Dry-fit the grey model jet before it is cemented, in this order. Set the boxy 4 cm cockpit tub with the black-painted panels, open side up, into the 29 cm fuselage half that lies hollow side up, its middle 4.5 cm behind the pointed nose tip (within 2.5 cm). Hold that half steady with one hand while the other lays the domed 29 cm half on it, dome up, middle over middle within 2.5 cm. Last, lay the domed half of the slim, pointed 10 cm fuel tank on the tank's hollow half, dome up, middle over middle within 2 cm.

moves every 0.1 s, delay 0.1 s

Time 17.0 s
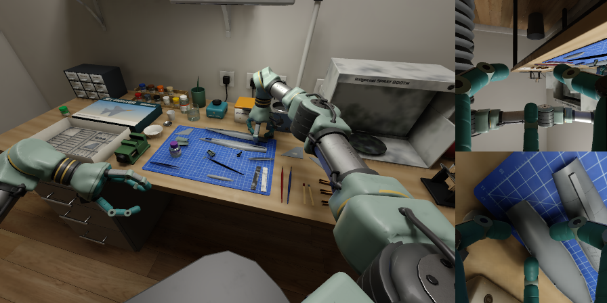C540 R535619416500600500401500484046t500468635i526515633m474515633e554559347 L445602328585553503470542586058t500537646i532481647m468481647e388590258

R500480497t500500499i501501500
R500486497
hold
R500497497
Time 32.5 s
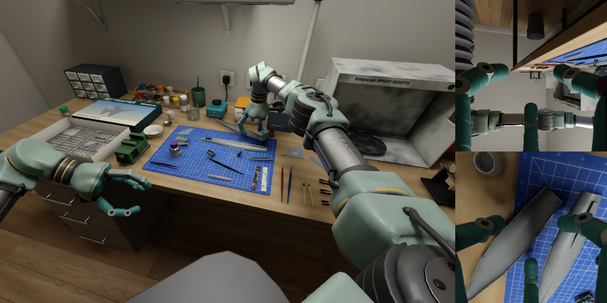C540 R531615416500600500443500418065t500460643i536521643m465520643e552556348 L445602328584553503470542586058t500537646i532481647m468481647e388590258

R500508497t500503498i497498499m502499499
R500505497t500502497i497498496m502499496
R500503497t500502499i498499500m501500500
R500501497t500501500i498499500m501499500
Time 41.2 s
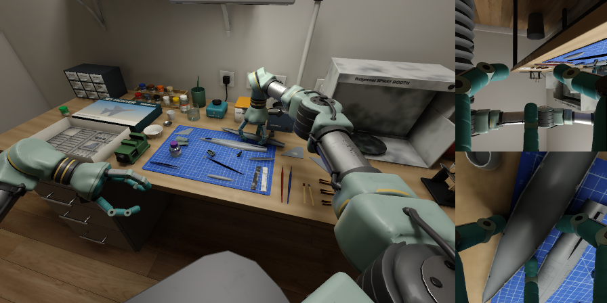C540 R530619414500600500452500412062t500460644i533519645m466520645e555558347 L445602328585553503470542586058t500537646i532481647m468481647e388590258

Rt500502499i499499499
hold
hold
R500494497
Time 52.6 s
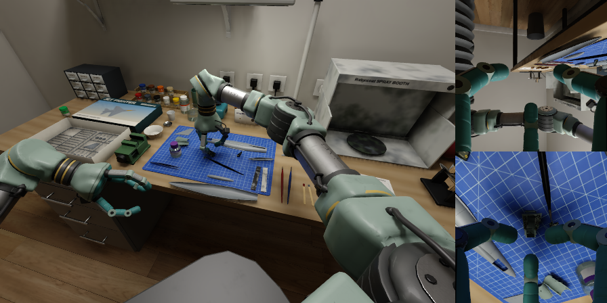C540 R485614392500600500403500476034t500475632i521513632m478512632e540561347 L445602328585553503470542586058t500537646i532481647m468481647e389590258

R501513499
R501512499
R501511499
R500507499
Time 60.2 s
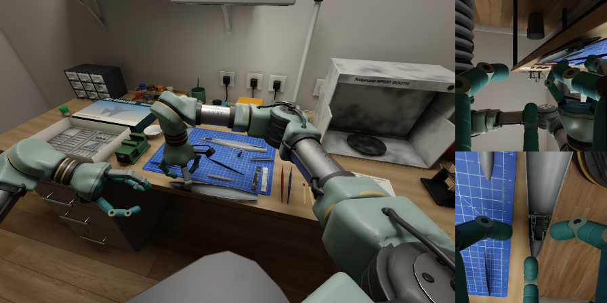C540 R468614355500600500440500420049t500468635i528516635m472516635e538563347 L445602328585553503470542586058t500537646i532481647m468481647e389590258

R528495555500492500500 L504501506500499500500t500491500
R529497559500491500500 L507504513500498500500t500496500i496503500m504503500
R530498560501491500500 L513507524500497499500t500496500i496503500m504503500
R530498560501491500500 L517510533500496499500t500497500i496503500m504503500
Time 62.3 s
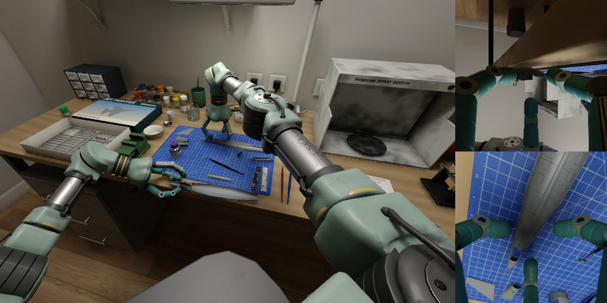C540 R494614410500600500460500408053t500466635i530517636m470517636e523555345 L463617352586550513462543582040t500528646i524486646m476486647e409592274

R501510493 L499500499t500498499i497501499m503502499
R501514493 Lt500497500i498501500m503502500
R501514494 L500500498t500496500i497502500m504502500
R500512495 Lt500497501i497502501
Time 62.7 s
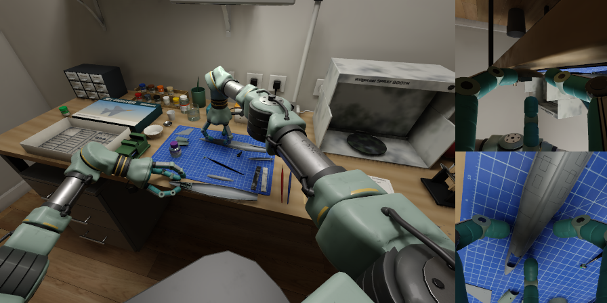C540 R495618409500600500460500408053t500466635i530517636m470517636e526556345 L462617353586550513462543582035t500526646i522487646m478488646e409592274

R500511495t500501498i498499497m502499497 Lt500496500i497502500m504502500
R501508495t500503498i498499499m502499499 L499499498t500496500i496502500m503502500
R501504496 Lt500498499i497502499m503502499
R501501496t500501500i499499500m501500500 Lt500498500i498501500m501501500
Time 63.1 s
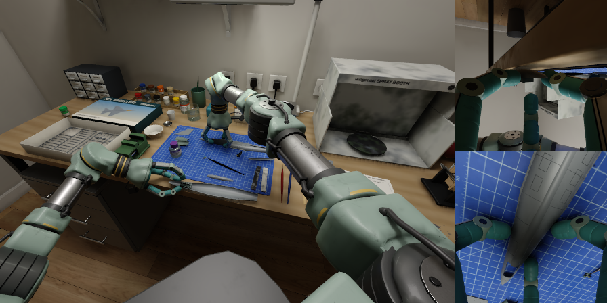C540 R494622409500600500460500408049t500468634i529516634m471516635e526559345 L462617352586550513462543582027t500522646i519489647m482490646e409592274

Ri498499499m501499499 Lt500498499i498502499m502501499
hold
Rt500499500i500501499m500500499 Li498502499m502501499
hold
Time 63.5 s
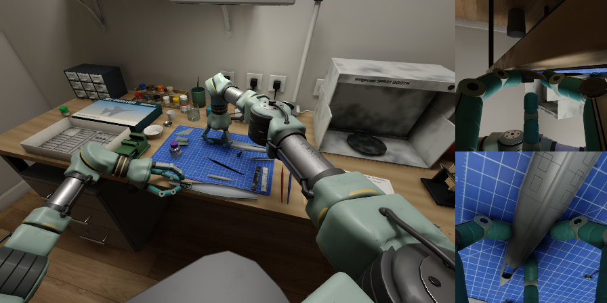C540 R494622409500600500460500408047t500468634i527516634m472516634e527559345 L462617352586550513462543582024t500521646i518489646m484491646e409592274

Ri501501500
Ri501500500
hold
L500498498
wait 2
Rt500505499i496498499m504498499 L500498498
hold
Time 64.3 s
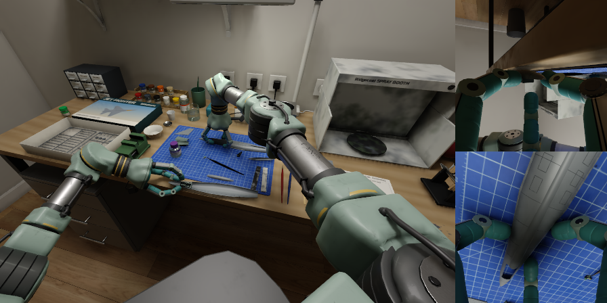C540 R494622409500600500460500408049t500467634i528516634m472516634e527559345 L462617352586550513462543582024t500521646i518489646m485491645e409592274

hold
Rt500498499i495496499m500499499 L500498498
R501499496
Rt500498500
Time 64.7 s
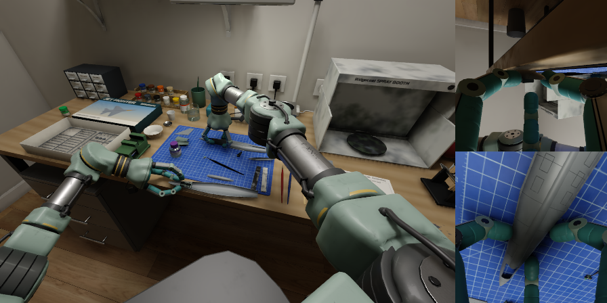C540 R494622409500600500460500408044t500469634i525516633m475515633e527559345 L462617352586550513462543582024t500521646i518489646m485491645e409592274

hold
R501499496t500503499i498498499m503498499
Rt500505498i497497498m505497498
hold
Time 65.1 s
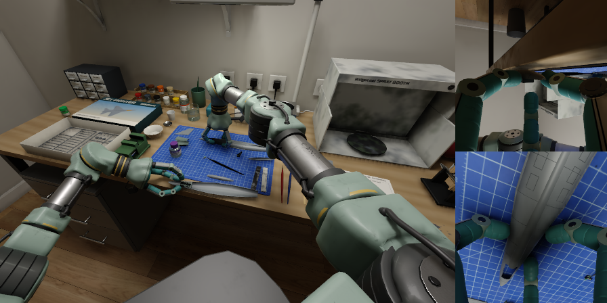C540 R494622409500600500460500408043t500467634i522513633m474514632e527560345 L462617352586550513462543582024t500521646i518489646m485491645e409592274

Rt500505498i497497498
Ri497496498m503498499
R501500496
Ri497496498
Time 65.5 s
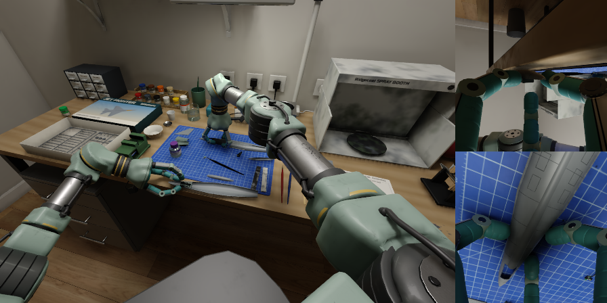C540 R494623409500600500460500408040t500467633i521514632m478514631e527560346 L462617352586550513462543582023t500521646i518489646m485491645e409592274

R501499496
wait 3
R500496496
R500494496
R500490496
R501487496
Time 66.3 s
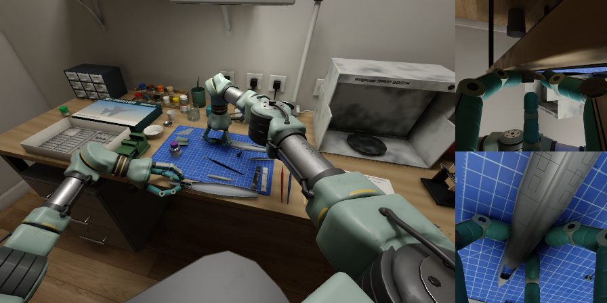C540 R494622409500600500460500408039t500467633i520514632m479514631e527559346 L462617352586550513462543582023t500521646i518489646m485491645e409592274

R501485497
R501485497
R501485496
R501487496
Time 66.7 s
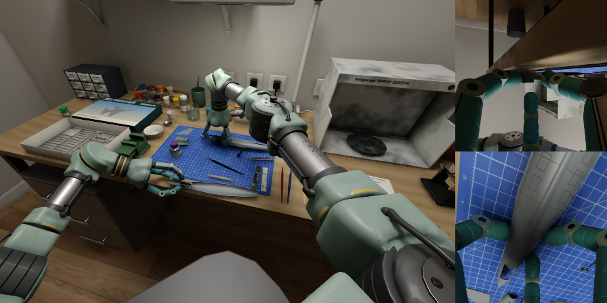C540 R494618409500600500460500408039t500467633i520514632m479514631e527557346 L462617352586550513462543582023t500521646i518489646m485491645e409592274

R501490496 Lt500499500i498503499
hold
hold
hold
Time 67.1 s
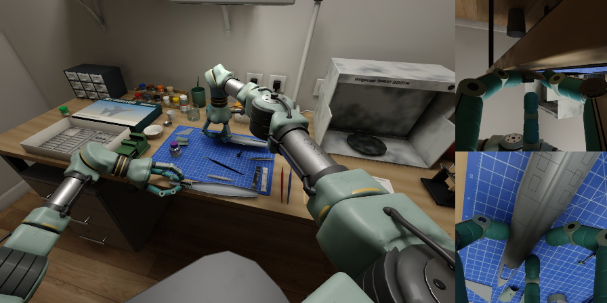C540 R494615409500600500460500408039t500467633i520514632m479514631e527555346 L462617352586550513462543582023t500521646i518490646m485491645e409592274

hold
hold
R501493488
R502489478500499500500
R503488467500498500500
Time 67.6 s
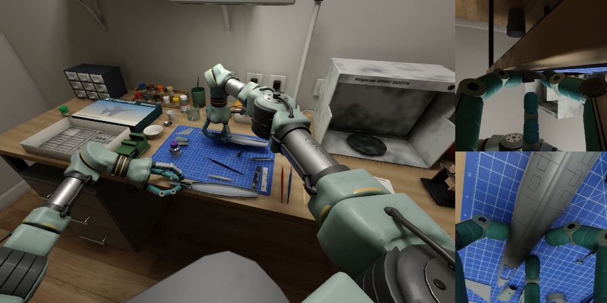C540 R494615408500600500460500408039t500467633i520514632m479514631e528555346 L462617352586550513462543582023t500521646i518490646m485491645e409592274

R504491459500497500500
R504494452500496500500
R504496445500494500500
R504498441500493500500
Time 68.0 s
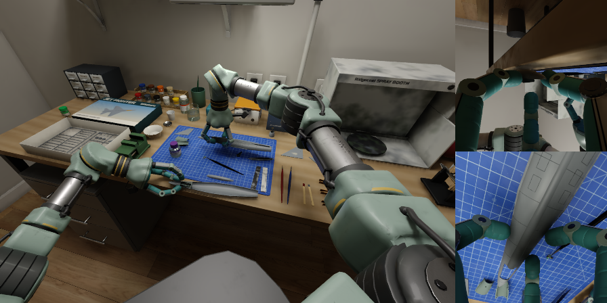C540 R495612395500600501463501407039t500467633i520514632m479514631e547554348 L462617352586550513462543582023t500521646i518490646m485491645e409592274

R504498439499493500500
R504499440499493500500
R504500442499494500500
R503501449
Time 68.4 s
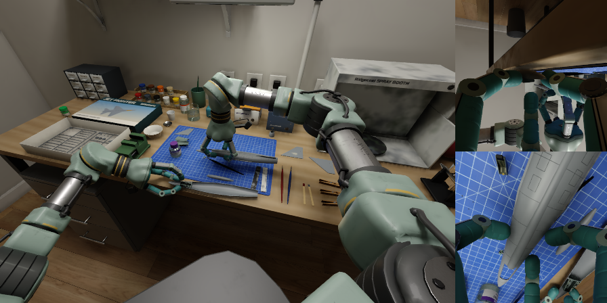C540 R497612375500600501471501404039t500467633i520514632m479514631e560556347 L462617352586550513462543582023t500521646i518490646m485491645e409592274

R502502460
R501502473
R501501485
hold
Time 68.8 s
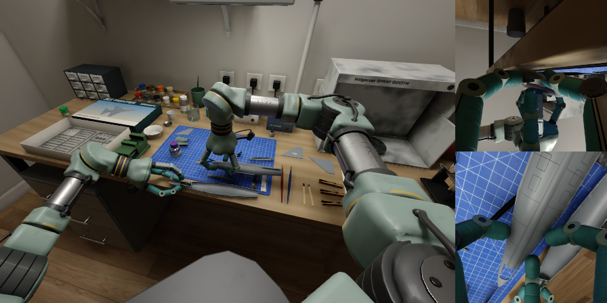C540 R498613363500600501473501404039t500467633i520514632m479514631e566557346 L462617352586550513462543582023t500521646i518490646m485491645e409592274

hold
hold
R498499491
R496501483500499500500
R494502471
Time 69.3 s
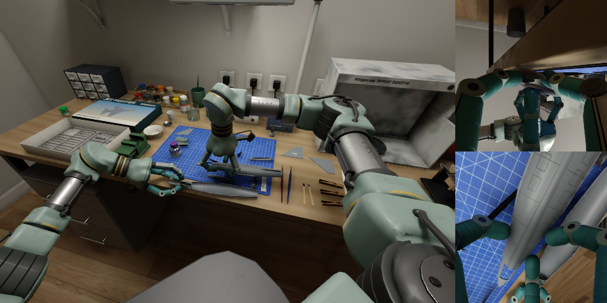C540 R498613361500600500473500404039t500467633i520514632m479514631e566558346 L462617352586550513462543582023t500521646i518490646m485491645e409592274

R493504464
R492505463
R490506468500499500500
R487506478
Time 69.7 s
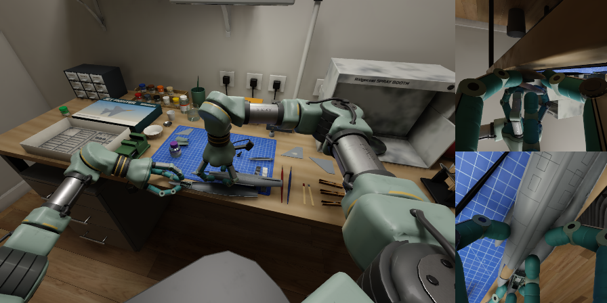C540 R496615351500600500474500403039t500467633i520514632m479514631e566560346 L462617352586550513462543582023t500521646i518490646m485491645e409592274

R485507486
R484505493
R484503497
R489500499
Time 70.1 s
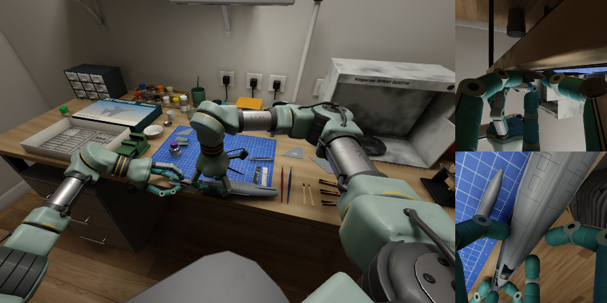C540 R491617345500600500475500403039t500467633i520514632m479514631e561562346 L462617352586550513462543582023t500521646i518490646m485491645e409592274

hold
hold
R500499499501500500500
hold
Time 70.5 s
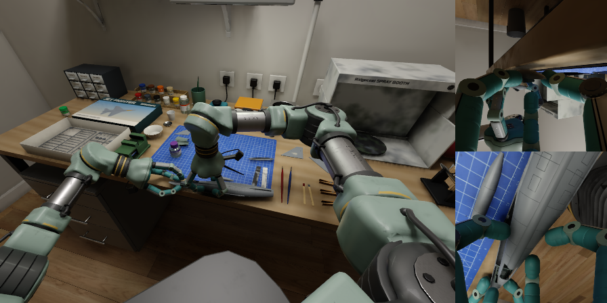C540 R488618345500600500475500403039t500467633i520514632m479514631e558562347 L462617352586550513462543582023t500521646i518490646m485491645e409592274

hold
hold
R494499501
R488499502
R482499503
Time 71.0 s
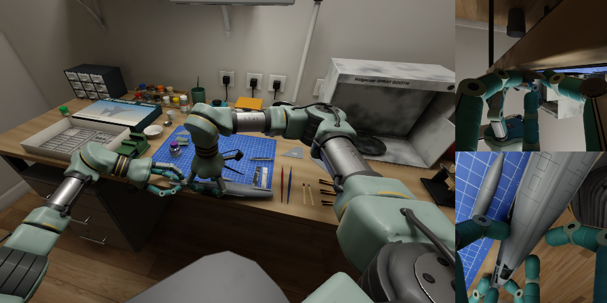C540 R488618346500600501475501403039t500467633i520514632m479514631e558562347 L462617352586550513462543582023t500521646i518490646m485491645e409592274

R481499503500501500500
R482500502
R483500501
R485500501
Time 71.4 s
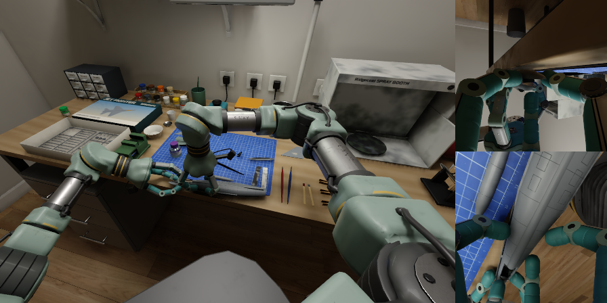C540 R482618347500600501474500403039t500467633i520514632m479514631e552562347 L462617352586550513462543582023t500521646i518490646m485491645e409592274

R487500501
hold
R496499499
hold
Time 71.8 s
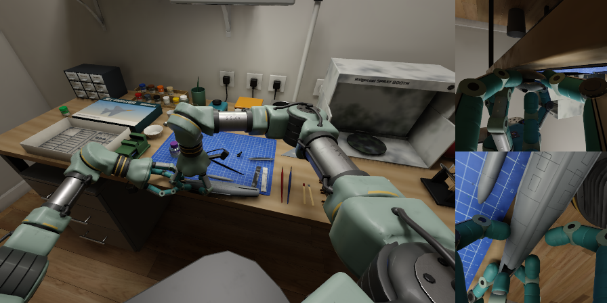C540 R478619348500600501474500403039t500467633i520514632m479514631e548563348 L462617352586550513462543582023t500521646i518490646m485491645e409592274

hold
R500500499
R500501499
R500502499
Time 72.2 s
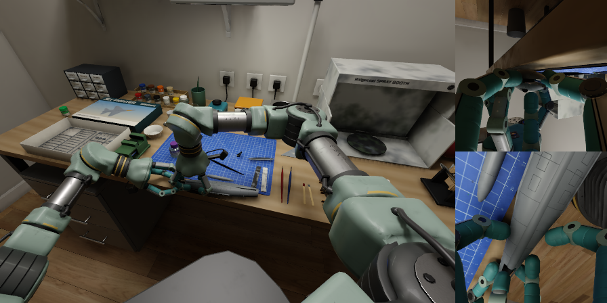C540 R477619348500600501474501403039t500467633i520514632m479514631e548563348 L462617352586550513462543582023t500521646i518490646m485491645e409592274

R500502499t500504499i499497499m500498500
Rt500501500i500499500m500499500
Rt500499501i501500500m499500500
R500499499t500498502i502501500m498501500
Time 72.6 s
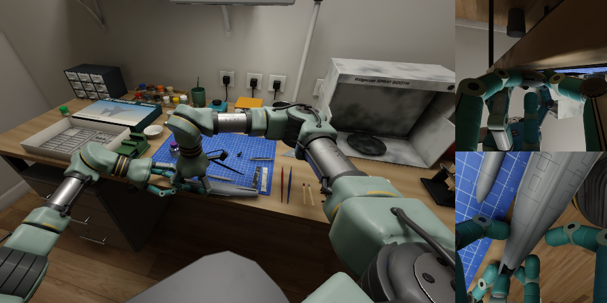C540 R477620348500600501474501403039t500467633i519514632m479514631e548563347 L462617352586550513462543582024t500521646i518490646m485491645e409592274

R500498499t500499501i501500500m499500500
R500497499t500499501i502501500m498501500
R500496499t500498503i503502500m497502500
R500495499t500496506i510505506m492505506
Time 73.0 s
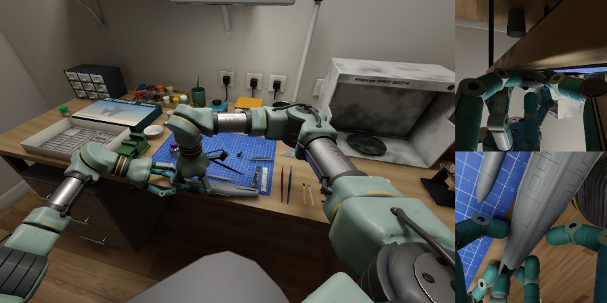C540 R477620348500600501474501403043t500465636i522515632m477515631e548563347 L462617352586550513462543582023t500521646i518490646m485491645e409592274

R500495499t500498504m492504507
Rt500500501i508502505m493503506
Rt500500499
Rt500501499i502500501m498500501
